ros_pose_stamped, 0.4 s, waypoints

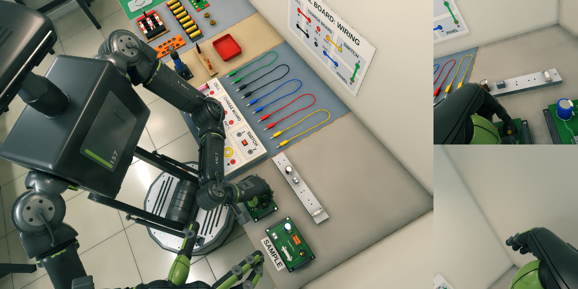R 465 -174 1278, 20 90 -39, 98 -16 13, 96, tips 15 -12 123, 21 106 124, 4 106 125, -13 107 122, -28 104 102. L 474 -6 853, 31 -15 -94, -51 -86 -3, 9, tips 16 -30 124, 16 -62 126, 7 -45 62, -10 -43 56, -22 -42 51. Camera 558 -192 1749, -30 34 -89, 94 29 -20
right_pose: {position: {x: 0.4650, y: -0.1744, z: 1.2780}, orientation: {x: -0.610, y: -0.567, z: -0.455, w: 0.315}}
right_gripper: {position: 0.0960}
right_thumb: {thumb_x: 0.0149, thumb_y: -0.0120, thumb_z: 0.1231}
right_index: {index_x: 0.0211, index_y: 0.1056, index_z: 0.1242}
right_middle: {middle_x: 0.0039, middle_y: 0.1063, middle_z: 0.1253}
right_ring: {ring_x: -0.0125, ring_y: 0.1067, ring_z: 0.1216}
right_little: {little_x: -0.0281, little_y: 0.1043, little_z: 0.1022}
left_pose: {position: {x: 0.4736, y: -0.0060, z: 0.8528}, orientation: {x: 0.950, y: -0.261, z: 0.169, w: 0.030}}
left_gripper: {position: 0.0085}
left_thumb: {thumb_x: 0.0159, thumb_y: -0.0300, thumb_z: 0.1241}
left_index: {index_x: 0.0158, index_y: -0.0619, index_z: 0.1255}
left_middle: {middle_x: 0.0067, middle_y: -0.0451, middle_z: 0.0622}
left_ring: {ring_x: -0.0103, ring_y: -0.0432, ring_z: 0.0558}
left_little: {little_x: -0.0219, little_y: -0.0417, little_z: 0.0508}

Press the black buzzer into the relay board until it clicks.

right_pose: {position: {x: 0.4650, y: -0.1745, z: 1.2780}, orientation: {x: -0.610, y: -0.567, z: -0.455, w: 0.314}}
left_pose: {position: {x: 0.4737, y: -0.0057, z: 0.8506}, orientation: {x: 0.949, y: -0.266, z: 0.169, w: 0.030}}
left_gripper: {position: 0.0000}
left_thumb: {thumb_x: 0.0171, thumb_y: -0.0464, thumb_z: 0.1188}
left_index: {index_x: 0.0183, index_y: -0.0452, index_z: 0.1196}
left_middle: {middle_x: 0.0066, middle_y: -0.0451, middle_z: 0.0621}
left_ring: {ring_x: -0.0105, ring_y: -0.0435, ring_z: 0.0556}
left_little: {little_x: -0.0215, little_y: -0.0417, little_z: 0.0508}
